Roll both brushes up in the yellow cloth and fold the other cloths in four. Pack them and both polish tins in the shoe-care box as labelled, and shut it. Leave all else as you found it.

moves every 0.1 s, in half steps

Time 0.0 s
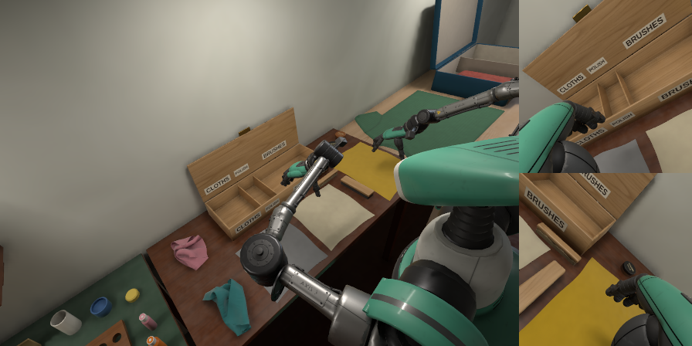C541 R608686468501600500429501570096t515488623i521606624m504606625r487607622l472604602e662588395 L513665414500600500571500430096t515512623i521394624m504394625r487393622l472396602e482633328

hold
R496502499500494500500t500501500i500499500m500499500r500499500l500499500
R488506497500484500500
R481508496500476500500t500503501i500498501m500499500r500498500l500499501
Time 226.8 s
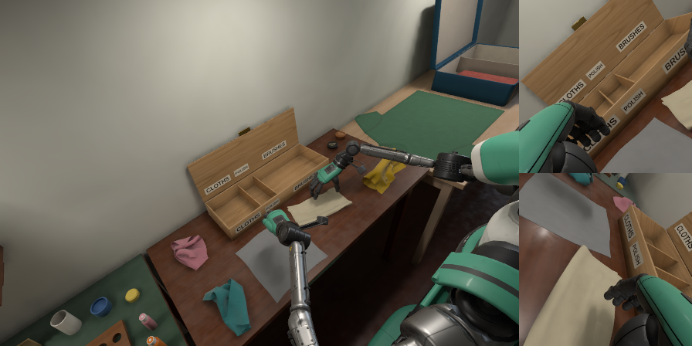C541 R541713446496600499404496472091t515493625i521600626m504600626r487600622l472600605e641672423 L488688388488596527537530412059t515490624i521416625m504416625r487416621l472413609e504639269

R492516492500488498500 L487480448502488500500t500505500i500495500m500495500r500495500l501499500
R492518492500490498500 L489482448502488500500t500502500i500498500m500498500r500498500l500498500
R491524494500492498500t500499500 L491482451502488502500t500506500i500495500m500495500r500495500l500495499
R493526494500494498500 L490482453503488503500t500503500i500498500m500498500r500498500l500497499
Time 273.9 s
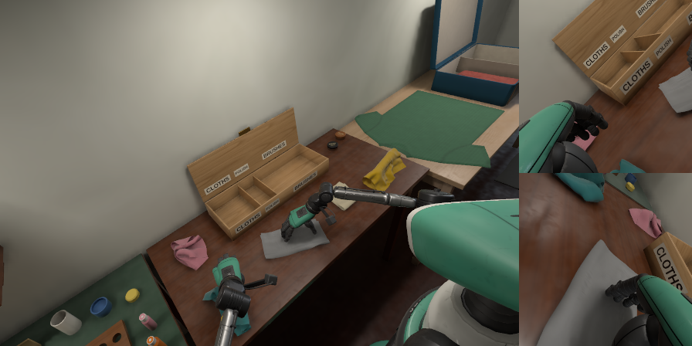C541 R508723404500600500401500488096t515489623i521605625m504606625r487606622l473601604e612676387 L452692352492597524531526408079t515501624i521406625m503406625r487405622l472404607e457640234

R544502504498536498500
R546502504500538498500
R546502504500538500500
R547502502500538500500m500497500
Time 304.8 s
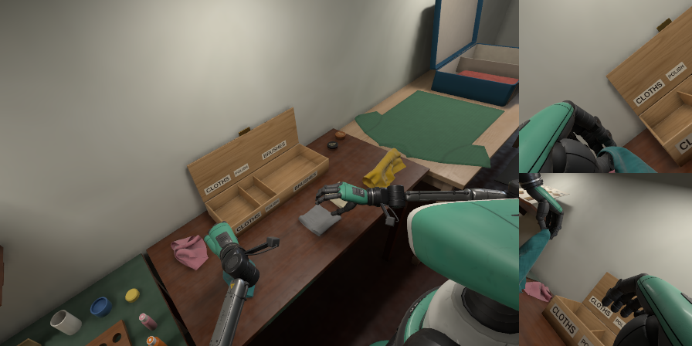C541 R532684403426566515435425513065t515507624i521587625m504588625r487587622l473589609e664662372 L448666369474585546543552426000t517455621i522442625m505443624r488446622l472445609e454638245

R516492510503496515500m500499500l500499500 L562440543522514511500
R514492509503498515500t500501500i500499500m500498500r500499500l499501499 L562442541521514509500
R512494509503498513500t500502500m500499500l500499500 L559446540521514509500
R513496507502498511500t500506500i500497500m500499500 L555450537519514508500
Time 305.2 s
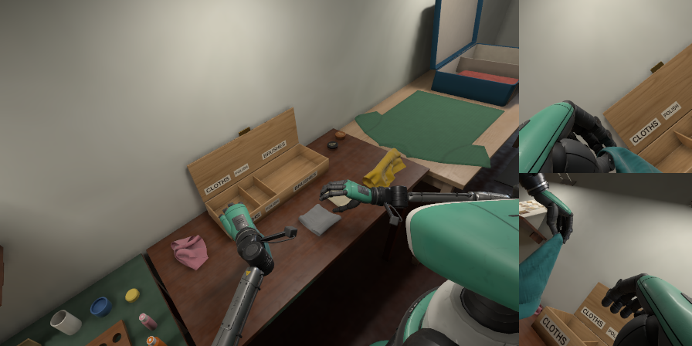C541 R535682405419557515444418510063t515508624i521586625m504586625r487586622l472589609e665663370 L462653379473574562529567432000t517455621i522442625m505443624r488446622l472445609e454637252

R510494509502498511500t500502500i500499500r500499500l500498500 L552452534519512506500
R509494506502498511500t499500500i500499500m500499500 L545458529517510506500
R507494506502498509500t500498500 L535464525514508503500
R505498503 L520478513508506502500
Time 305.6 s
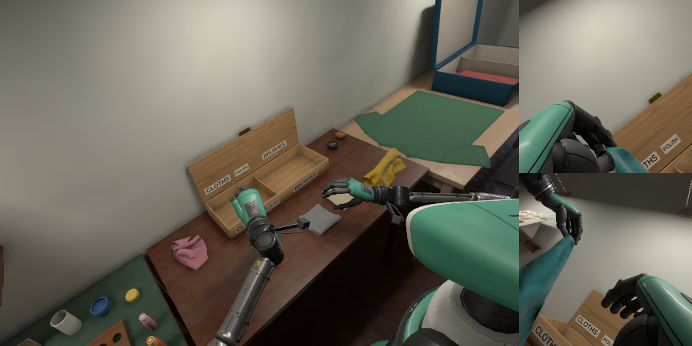C541 R537681406415551514450414508059t515510624i521585625m504585625r487585622l472586609e666664369 L470644385475566571522575438000t517455621i522442625m505443624r488446622l472445609e453638258

L507492504
hold
hold
hold
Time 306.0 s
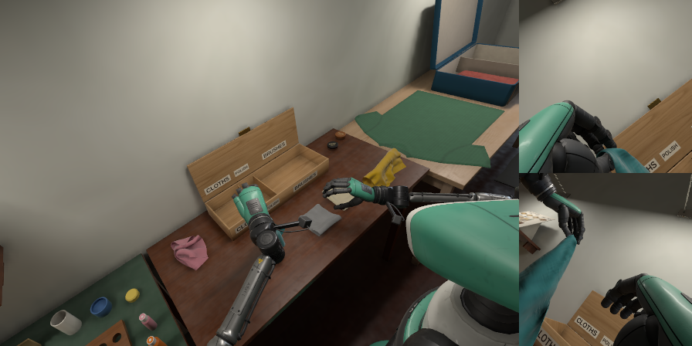C541 R537681407415550514450414508060t515510624i521585625m504585625r487585622l472587609e666664369 L472643386476565573521576439000t517455621i522442625m505443624r488446622l472445609e454638259

hold
L500498500
Le500492500
hold
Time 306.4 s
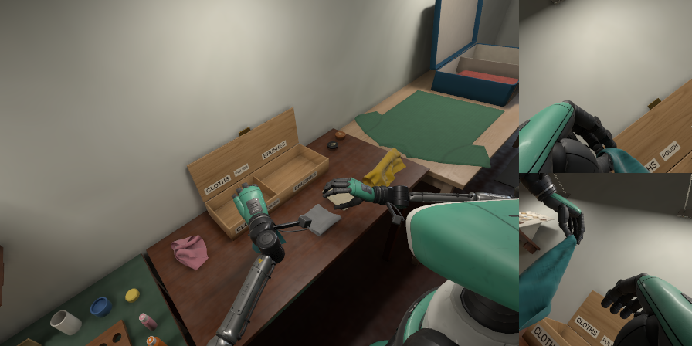C541 R537681407415550514450414508060t515510624i521585625m504585625r487585622l472587609e666664369 L472642386476565573521576439000t517455621i522442625m505443624r488446622l472445609e454638259

hold
hold
hold
L500500500
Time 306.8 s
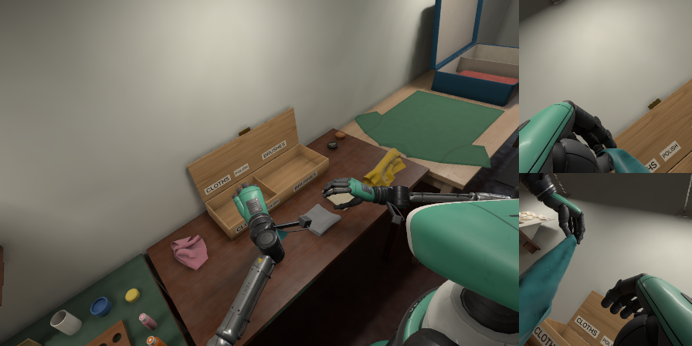C541 R537681407415550514450414508060t515510624i521585625m504585625r487585622l472587609e666664369 L472642386476565573521576439000t517455621i522442625m505443624r488446622l472445609e454637259

hold
hold
hold
hold
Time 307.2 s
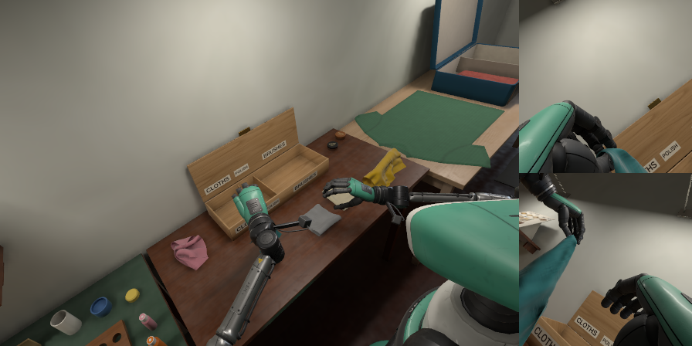C541 R537681407415550514450414508060t515510624i521585625m504585625r487585622l472587609e666664369 L472642386476565573521576439000t517455621i522442625m505443624r488446622l472445609e454637259

hold
hold
hold
hold
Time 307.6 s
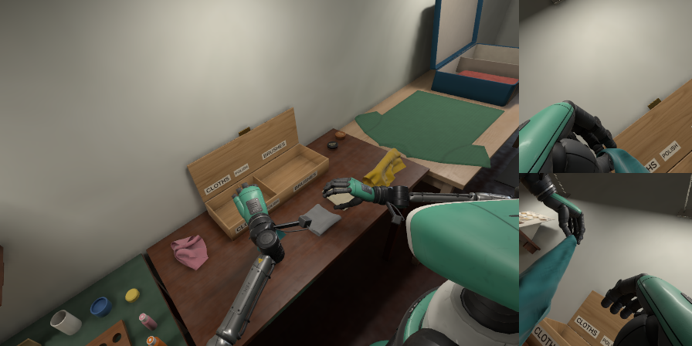C541 R537681407415550514450414508060t515510624i521585625m504585625r487585622l472587609e666664369 L472642386476565573521576439000t517455621i522442625m505443624r488446622l472445609e454637259

hold
hold
hold
hold
